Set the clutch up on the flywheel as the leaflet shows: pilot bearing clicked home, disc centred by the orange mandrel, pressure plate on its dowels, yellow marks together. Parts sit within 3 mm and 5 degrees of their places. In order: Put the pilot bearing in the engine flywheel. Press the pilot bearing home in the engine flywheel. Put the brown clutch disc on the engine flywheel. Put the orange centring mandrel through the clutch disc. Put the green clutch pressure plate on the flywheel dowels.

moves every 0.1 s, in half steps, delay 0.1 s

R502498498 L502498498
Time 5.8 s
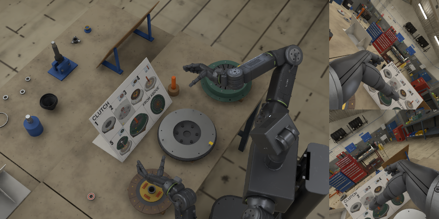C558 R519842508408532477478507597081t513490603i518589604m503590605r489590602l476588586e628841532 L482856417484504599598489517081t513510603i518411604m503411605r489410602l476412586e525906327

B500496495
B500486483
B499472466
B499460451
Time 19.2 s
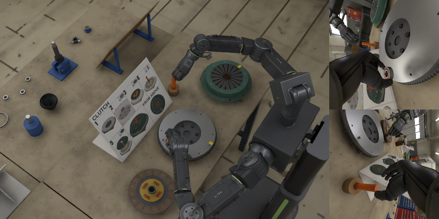C558 R511900554454587516466500406040t513513604i518566605m503565605r490566602l477568591e609874571 L500916471453586517466499406017t513481604i513440605m505462553r491464547l482465543e522879370

L592520564500542500500
L579522554502536500500
L563518542502530500500
L544516529500522498500
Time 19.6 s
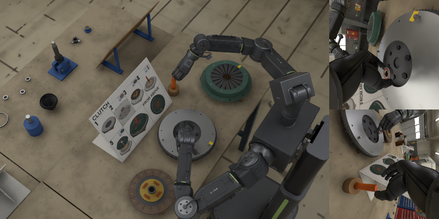C558 R511900554454587516466500406040t513513604i518566605m503565605r490566602l477568591e609874571 L515919483458587528444499417017t513481604i513440605m505462553r491464547l482465543e518886379

L528510518
L515504508500506500500
hold
hold
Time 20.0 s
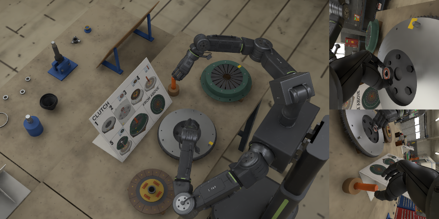C558 R511900554454587516466500406040t513513604i518566605m503565605r490566602l477568591e609874571 L521921487461587531436500423017t513481604i513440605m505462553r491464547l482465543e517889383

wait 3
L502500500
L500500498
hold
L500500498
hold
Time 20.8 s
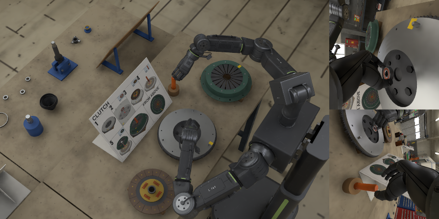C558 R511900554454587516466500406040t513513604i518566605m503565605r490566602l477568591e609874571 L521921487461587532436500423017t513481604i513440605m505462553r491464547l482465543e517889383

hold
L500514500
L498526500
L498530500
L498526500
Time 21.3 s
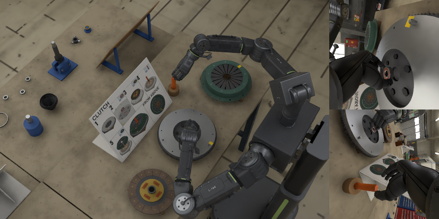C558 R511900554454587516466500406040t513513604i518566605m503565605r490566602l477568591e609874571 L521924487461587532436500423017t513481604i513440605m505462553r491464547l482465543e517890383

L500520500
L502514498
L502508498
hold
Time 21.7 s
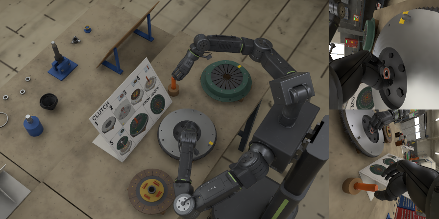C558 R511900554454587516466500406040t513513604i518566605m503565605r490566602l477568591e609874571 L520927487461587532436500423017t513481604i513440605m505462553r491464547l482465543e518891383

hold
hold
Lt501484496i502518495
L502496500t500494499i500506499
L502488500498500498500t500501500i500499500
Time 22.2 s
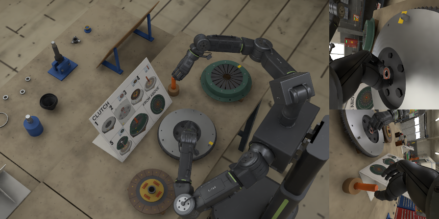C558 R511900554454587516466500406040t513513604i518566605m503565605r490566602l477568591e609874571 L520927487461587532436500423017t513481604i512440605m505462553r491464547l482465543e518891382

L500480500495500493500t500501500
L500480500490500486500t500501500i501498500
L498484502483500479500t500502500i500498500
L497488504478500472500t500506500i500495500m500500501r500501501l500500501
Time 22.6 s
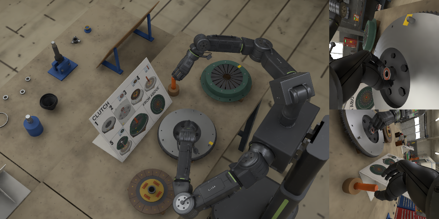C558 R511900554454587516466500406040t513513604i518566605m503565605r490566602l477568591e609874571 L520925487465589529436500423021t513483604i513437606m505462553r491464547l482465543e517890383

L497488504474500470500t500507500i500494500m500501505l501502502
L497490504474500468500m500500505r500502505l500502504
L499490504474500468500i500498500m500500505r500501504l500501503
L499490504474502470500m500500505l500500502
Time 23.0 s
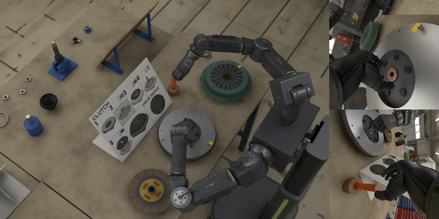C558 R511900554454587516466500406040t513513604i518566605m503565605r490566602l477568591e609874571 L520924487481597516436500423030t513489604i513431606m505463557r491466550l482467545e514890389

L500490502476502472500r500499503l501500501
L500492502479500477500l501500501e486490536
L500494502485500482500m500500501r500500503l500500501e488486527
Ll500500501
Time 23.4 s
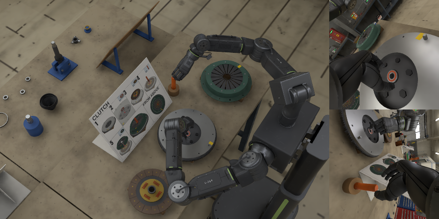C558 R511900554454587516466500406040t513513604i518566605m503565605r490566602l477568591e610874571 L520923487497600503436500423030t513490604i513431606m505463562r491465553l482467547e512890396

Ll500500501
Ll500500501
Lr500500501l500500501
Ll501500501
Ll501500501
L500500498t500494500i500505500
L500504498t500489500i500511500l500500501
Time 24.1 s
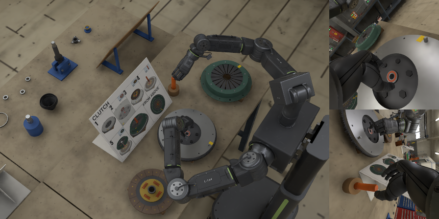C558 R511900554454587516466500406040t513513604i518566605m503565605r490566602l477568591e610874571 L520923487500600500436500423030t513490604i513431606m505463562r491466556l482467549e511888398

L500508498t500488500i500512500
L502510498t500489500i500511500
L502510498t500489498i501512497r500500499l500500499
L502508498t500501500i500503500r500501500l501500500
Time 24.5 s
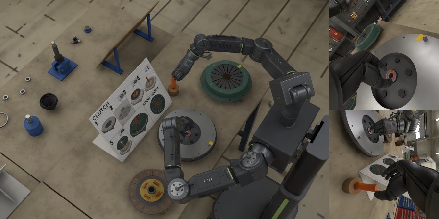C558 R511900554454587516466500406040t513513604i518566605m503565605r490566602l477568591e610874571 L520924487500600500436500423013t513478605i513443606m505463562r491466556l482467550e511888398

L502512498t500499500i500501500
L502516500t501486495i502515494m500500499r500500499l500500499
L502520500t500500501i500499500m500500501r500499500l500500501
L502522500t500495499i501505499m500501500l499500500
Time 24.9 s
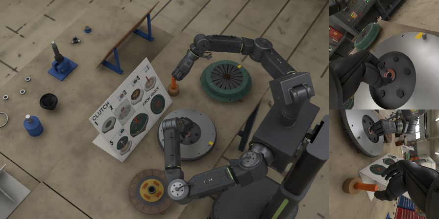C558 R511900554454587516466500406040t513513604i518566605m503565605r490566602l477568591e610874571 L520926487500600500436500423003t513473604i513451604m505463562r491466555l482467550e511889398

L500522498t499507502i498491503m500500501r500500501l500500501
L500528498t499508502i499493502
L500530498t499509503i499491502
R500500502500500498500 Lt499511503i499490502
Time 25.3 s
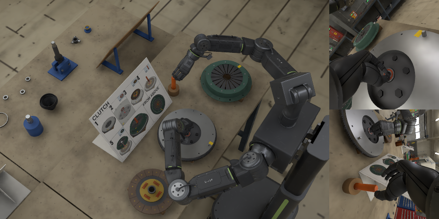C558 R512899553454587516466500406040t513513604i518566605m503565605r490566602l477568591e609874571 L520927487500600501436500423000t513467602i514453604m505463563r491466556l482467550e512890398

L502522500t498513504i498489503
L502510500t498515504i498488503
L502498500t498516505i498487503
R500500500 L502484498t498518505i498486503
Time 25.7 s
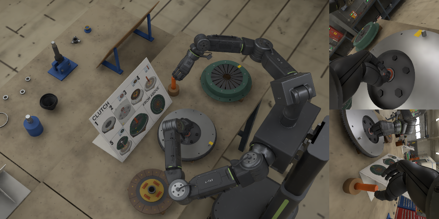C558 R512900554454587516466500406040t513513604i518566605m503565605r490566602l477568591e609874571 L520927487500600500436500423000t513467602i514453604m505463563r491466556l482467550e512890398

L502470498t497519504i497485503e494480499
L503462496t498514502i499494501e490466499
L503462496t500496499i500505499e490466500
Lt501491498i501507499
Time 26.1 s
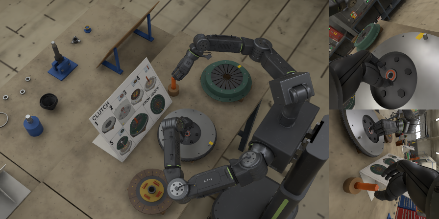C558 R511900554455588516466500406040t513513604i518566605m503565605r490566602l477568591e609874571 L520924487500600500436500423021t511485607i512439607m505463563r491466556l482467550e511888398

Lt501490498i501506499
L502496500
hold
hold
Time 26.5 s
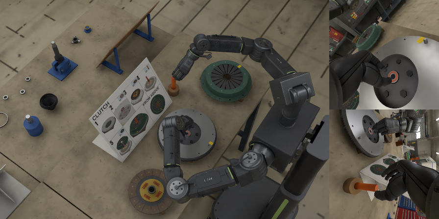C558 R511900554454588516466500406040t513513604i518566605m503565605r490566602l477568591e609874571 L520921487500600500436500423008t512476605i513446606m505463563r491466556l482467550e510885397

R502498498
R502492498e498494500 L502494498e500494502
R502484498e498484500 L502484498e500484502
R502470498e498470500 L502470498e500470502
R502456498e496460497 L502456498e499460504
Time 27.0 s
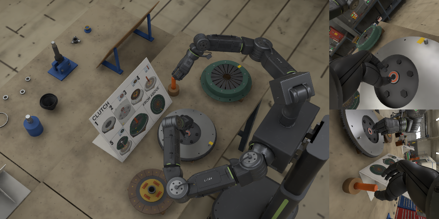C558 R511899554454588516466500406040t513513604i518566605m503565605r490566602l477568591e609873571 L520920487500600500436500423008t512475605i513446606m505463563r491466556l482467550e510884397

R502442498e496450497 L502442500e499452504
R502436498e496444497 L502438500e499446504
R502436498e496442497 L502436500e499442504
R502438500e496440499 L502438498e499440504
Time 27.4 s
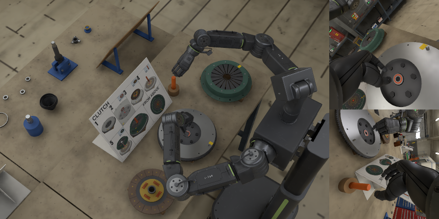C558 R511891554454587516466500406040t513513604i518566605m503565605r490566602l477568591e609866571 L520912487500600500436500423007t512475605i513446606m505463563r491466556l482467550e510876397

R502440500e496442499 L502440498e500442502
R502440498e496444499 L502442498e500444502
R502444498e498446500 L502444498e499448504
R502446498e498450498 L502448498e499450504
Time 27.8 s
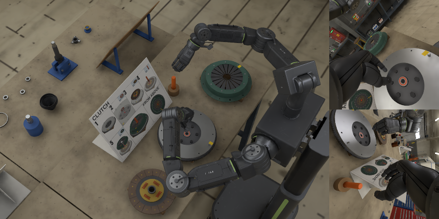C558 R511881554454588516466500406040t513513604i518566605m503565605r490566602l477568591e609856571 L520902487500600500436500423007t512475605i513446606m505463563r491466556l482467550e510867397

R502450498e498450498 L502450500e499450504
R502448498e498450498 L502448500e499448504
R502446498e496448497 L502446500e499448504
R502444500e496448497 L502444498e499448504
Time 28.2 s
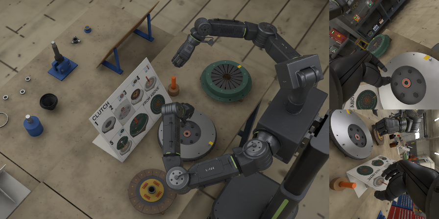C558 R511872554454588516466500406040t513513604i518566605m503565605r490566602l477568591e609847571 L520894487500600500436500423007t512475605i513446606m505463563r491466556l482467550e510858398

R502446498e498448498 L502448498e500450502
R502448498e498450498 L502450498e500450502
R504448499e498450500 L502448498e499450504
R504448501e498452498 L502448498e499450504
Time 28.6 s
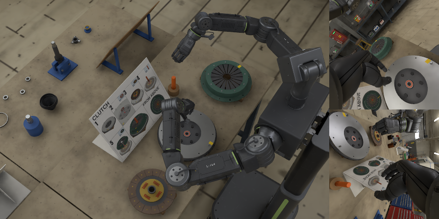C558 R511864554454588516466500406040t513513604i518566605m503565605r490566602l477568591e609839571 L520885487500600500436500423007t512475605i513446606m505463563r491466556l482467550e510850397

R502448498e496450497 L502446498e499448504
R502448498e496448497 L502448498e499448504
R502454498e498450498 L502454500e499450504
R502464498e498458498 L502464500e501458504
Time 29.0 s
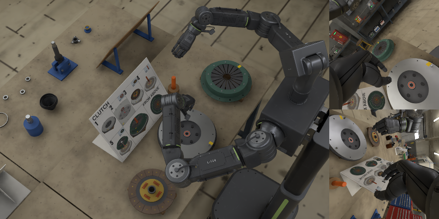C558 R511855554454588516466500406040t513513604i518566605m503565605r490566602l477568591e609830571 L520877487500600500436500423007t512475605i513446606m505463563r491466556l482467550e510841397

R502478498
hold
L502496498
hold
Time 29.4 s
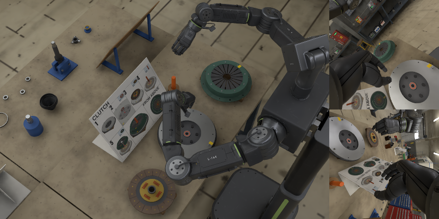C558 R511851554455588516466500406040t513513604i518566605m503565605r490566602l477568591e609825571 L520872487500600500436500423007t512475605i513446606m505463563r491466556l482467550e510836397

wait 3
Lt500506501i499492501
Lt500518502i499480502
Lt500529500i500470499
Lt501530498i501473497
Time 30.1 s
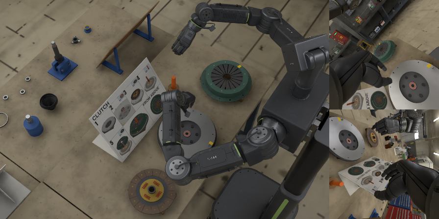C558 R511851554454588516466500406040t513513604i518566605m503565605r490566602l477568591e609825571 L520872487500600500436500423018t512481606i512438607m505463563r491466556l482467550e510836397

hold
hold
hold
hold
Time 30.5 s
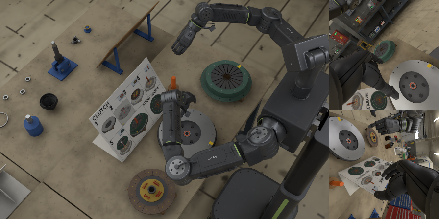C558 R511851554454588516466500406040t513513604i518566605m503565605r490566602l477568591e609825571 L520872487500600500436500423059t513509604i513413605m505463563r491466556l482467550e510836397

R504502501 L496504497504492499500t500495501i500502500
R502508500 L491512495511484496500t500491500i500507500
R502518498 L480526487524472487500t500487495i500512492
R502528498 L471542479539462484500t500487488i500511490
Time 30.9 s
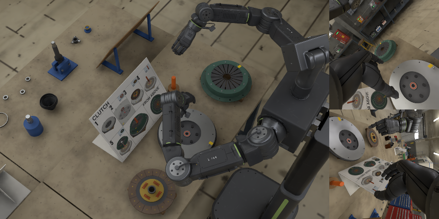C558 R511851554455588516466500406040t513513604i518566605m503565605r490566602l477568591e609825571 L519873487501600502438502421053t513506604i513416606m505463563r491466556l482467550e511836396

R502542498500498500500 L458560467557452484500t500489487i500510487
R500554498 L450574456566444492500t500492495i500504498r500500499
R500568498 L438586440564434506500t500487499i501514497m500500498r500500498l501500498
R500578500498498500500 L430594427554424518500t500498498i500502497m500500499r500500499l501500500
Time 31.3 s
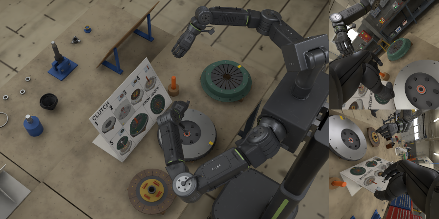C558 R511858554454588516467500406040t513513604i518566605m503565605r490566602l477568591e610829570 L514881484507595530460530414031t513491593i513431594m505463563r491466556l482467550e518841380

R502584500 L427598408535418525500t500493497i501508496m500500499l500500499
R502588500e498540488 L429598392517416525500t500504497i500495498m500500501r500500501l500500501
R504590501e498534490 L434588373500424524500
R504590501e498536488 L442574358491438523500i499495500
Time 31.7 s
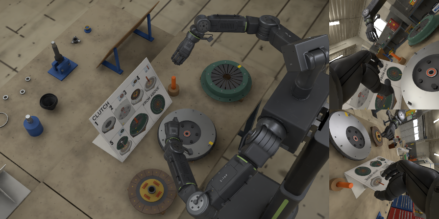C558 R511871554455588515468499405040t513513604i518566605m503565605r490566602l477568591e610835569 L501896472480584550493549413021t513484591i514437592m505463562r492466555l482467549e531844365

R504590499 L450558347477460521500
R504588499502502502500 L455548342465484521500
R504580499 L457542342453508517500e539460457
R504572499 L461542342443526514500e525460469
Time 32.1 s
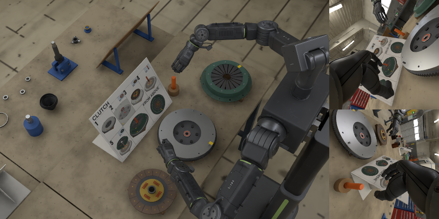C558 R511886554455588515468499405040t513513604i518566605m503565605r490566602l477568591e610841567 L491907448459585534511541410028t513488590i513433592m505463562r492466556l482467550e542842355

R504558499502502500500 L466540351441536505500
R504548499502502500500 L473538367446540498500
R504534499 L481532396456532493500
R504522499 L489524426471522492500
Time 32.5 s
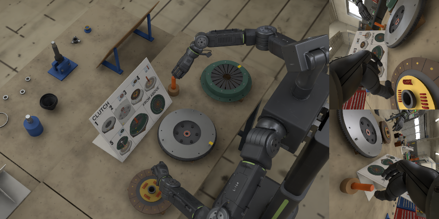C558 R511897553454588516467500406040t513513604i518566605m503565605r490566602l477568591e609846564 L485914424458590514494513401028t513488590i513433592m505463562r492466556l482467550e546837351

L496512457483512493500
hold
L503500492
hold
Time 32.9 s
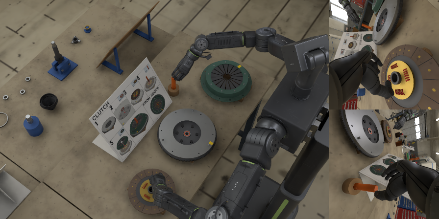C558 R511900553454587516467500406040t513513604i518566605m503565605r490566602l477568591e609848564 L484917414462592507484501401028t513488590i513433592m505463562r492466556l482467550e544836351

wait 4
L504496501
hold
hold
hold
R493516503 L493518503
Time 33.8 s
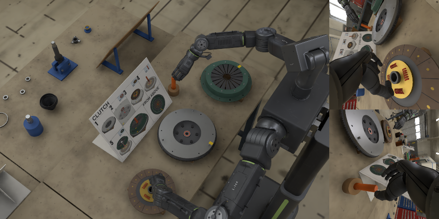C558 R511900553454587516467500406040t513513604i518566605m503565605r490566602l477568591e609848564 L484917414463593506484500401028t513488590i513433592m505463562r492466556l482467550e544836351

R483536508 L485538504500502500500
R474552510 L479554507
R472556510 L478558509
R476548509 L483550508
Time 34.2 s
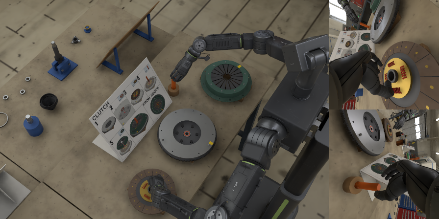C558 R509904554454587516467500406040t513513604i518566605m503565605r490566602l477568591e606849560 L481922414463593506483500401028t513488590i513433592m505463562r492466556l482467550e544842354

R485534508 L489538506
R493520505 L495522503
hold
hold
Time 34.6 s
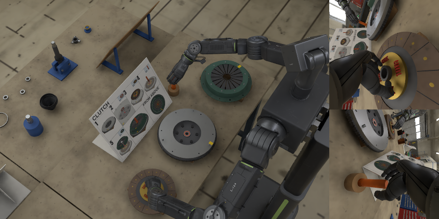C558 R505911556454587516467500406040t513513604i518566605m503565605r490566602l477568591e600852555 L479930415463593506483500401028t513488590i513433592m505463562r492466556l482467550e544851358

hold
hold
R502500498t500503500i500497500m500497500r500497500l500497500 L502500500t500498500i500503500
Rt500505500i500495500m500495500r500495500l500494500 L502502500t500496500i500505500
Ri500495500r500495500 Li501505500
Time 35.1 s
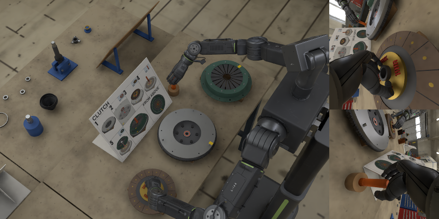C558 R505912556454587516467500406039t513514604i518565605m503565605r490565602l477567591e599852554 L478930415463593506483500401027t513488590i513433592m505463562r492466556l482467550e544851359

Rt500504500i500495500m500495500r500495500l500495500 Lt501496500i501505500
Rt500504500i500495500m500495500r500495500l500495500 Li501505500
Ri500495500m500495500r500495500l500495500 Lt501499500i500501500
Rt500504500i500495500m500495500r500495500l500495500 Lt500492498i501510496m500500499r500500499l500500499
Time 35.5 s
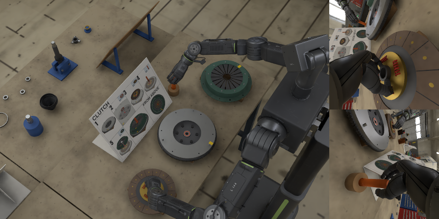C558 R505912556454587516467500406027t513519604i518559605m503559605r490559602l477560592e599852554 L478930415463593506483500401021t513484590i514438592m505463562r492466556l482467550e544852359

Rt500504500i500495500m500495500r500495500l500495500 Lt502481494i504519490m500500497r500500497l500500498
Rt500504500i500494500m500495500r500495500l500496500 Lt503473489i505526484l501500498
Rt500504500i500494500m500495500r500494500l500495500 Li505525485m500500497l501500498
Rt500499500i500500499m500497500r500494500l500496500 Lt503472488i504527484m500500497r500500498l501499498
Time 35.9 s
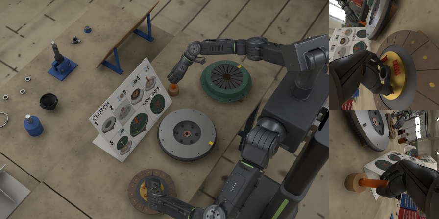C558 R505912556454587516467500406019t513522605i518553606m503553605r490553602l477554592e599852554 L478930415463593506483500401019t514483590i515439591m505463560r492466553l482467548e544852359

R504500501t501509498i500495498m500499499l500495500 Lr500500498
Rt502518494i499492497m500498498 Lm500500497r500500498l500500498
Rt502525491i499488496m500496497 Lr500500498l500500498
R502492500t502522492m500494498 L504500501
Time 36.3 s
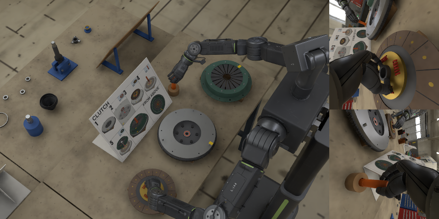C558 R505912556454587516467500406016t513523604i518552605m503552605r490547602l477549592e599852554 L478930415463593506483500401019t513482590i514438591m505463557r492466551l483466546e544852359

R504480501i500486495m501493497r500499500 L504498501m500500498r500500498l500500498
R504468501 L506490503
R504462501t501520493 L507482505
R504458501 L515466520i505528483m500499498r500499499l500499499e488468488
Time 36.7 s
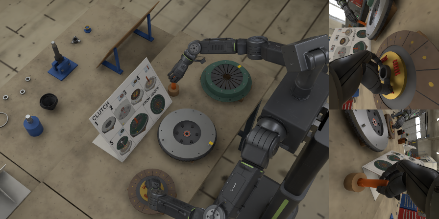C558 R505910556454587516466500406015t513525604i518553606m504552605r490546602l477548592e600851555 L478930415463593506483500401018t513482591i514438592m505463554r492466549l482467544e544851359

R506458501 L526446542
R506456501500500502500e506478517 L541436565
R508452501 L554432583
R506446499 L561438594t502474486i505528481r500499499l500499499
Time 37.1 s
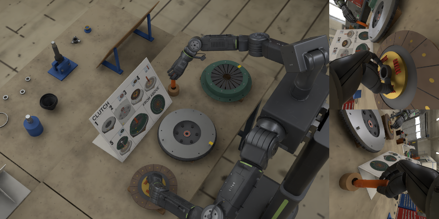C558 R504904556454587516466500406015t512525604i519552605m504553605r490546602l477548592e602849558 L480926419463593506483500401018t514481591i515438592m505462553r492465548l482466543e542845356

R504444499 L564446599
R504446499 L564456601
R504450499 L566460603
R504460501t503520493m500492497 L565464605
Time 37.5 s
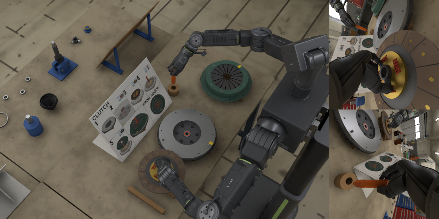C558 R505895556454587516466500406015t512525604i519552605m504553605r490546602l477548592e604845562 L490917436463593505483499401018t515481591i514438592m505462553r492465547l482465542e538840357

L565468605
L565472605
L563474606
L563478606
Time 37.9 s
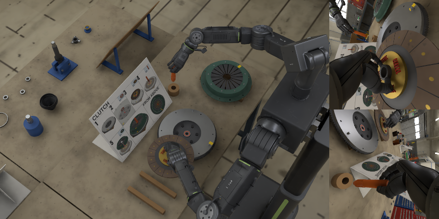C558 R505890556454587516466500406015t513525604i519552605m504552605r490546602l477548592e604843563 L500913453463593506483499401018t515481591i514438592m505462553r492465547l482465542e539851362

L565484607502500498500
L565490605
R506498499 L563500604e520586594
L558510596e525576591
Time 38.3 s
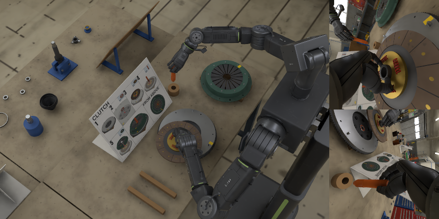C558 R505890556454587516466500406015t513525604i519552605m504552605r490546602l477548592e604843563 L510911470463593506483500401018t515481591i514438592m505462553r492465547l482465542e541866374

L548518582e524562580
L537522562e519542562
L526520540e512526542
L517514521
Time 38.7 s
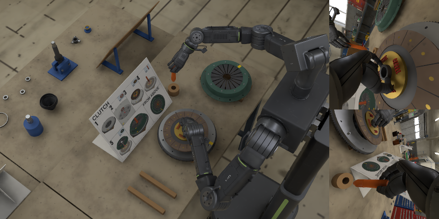C558 R505890556454587516466500406015t513525604i519552605m504552605r490546602l477548592e604843563 L518915485464593506483500401018t515481591i514438592m505462553r492465547l482465542e545877387

hold
hold
hold
hold
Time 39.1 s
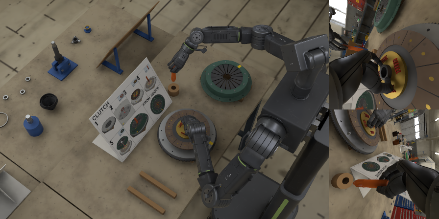C558 R505890556454587516466500406015t513525604i519552605m504552605r490546602l477548592e604843563 L519917487464593506483500401018t515481591i514438592m505462553r492465547l482465542e546879390

hold
L502494498
L502496498
hold
R505496497 L502494498
hold
